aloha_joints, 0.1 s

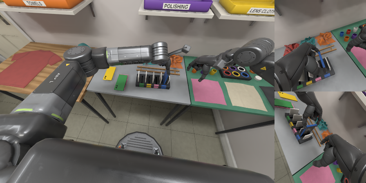R joints 78 65 -68 110 -101 62 -169, 491 -254 171, 0 0 -100, 83 55 0, 50, tips 15 2 125, 15 91 126, 7 44 74, -10 41 66, -21 39 60. L joints 86 11 -87 90 46 -67 95, 538 -121 150, 1 -40 -92, -100 -2 0, 43, tips 15 -8 124, 14 -87 125, 6 -45 62, -10 -43 56, -22 -42 51. Torso joints 261. Base. Head 8 54. Camera 98 8 555, 52 8 -85, 14 -99 -1
[1.503, 0.184, -1.510, 1.572, 0.807, -1.171, 1.664, 0.45, 0.015, -0.008, 0.124, 0.014, -0.087, 0.125, 0.006, -0.045, 0.062, -0.010, -0.043, 0.056, -0.022, -0.042, 0.051, 1.355, 1.140, -1.192, 1.923, -1.756, 1.087, -2.954, 0.52, 0.015, 0.002, 0.125, 0.015, 0.091, 0.126, 0.007, 0.044, 0.074, -0.010, 0.041, 0.066, -0.021, 0.039, 0.060, 0.261, 0.000, 0.000, 0.000, 0.139, 0.943]

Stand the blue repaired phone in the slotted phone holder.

[1.501, 0.185, -1.510, 1.572, 0.805, -1.170, 1.664, 0.29, 0.015, -0.036, 0.120, 0.018, -0.058, 0.122, 0.006, -0.045, 0.062, -0.010, -0.043, 0.056, -0.021, -0.042, 0.051, 1.355, 1.140, -1.192, 1.923, -1.756, 1.087, -2.954, 0.53, 0.015, 0.002, 0.125, 0.015, 0.091, 0.126, 0.007, 0.044, 0.074, -0.010, 0.041, 0.066, -0.021, 0.039, 0.059, 0.261, 0.000, 0.000, 0.000, 0.139, 0.942]
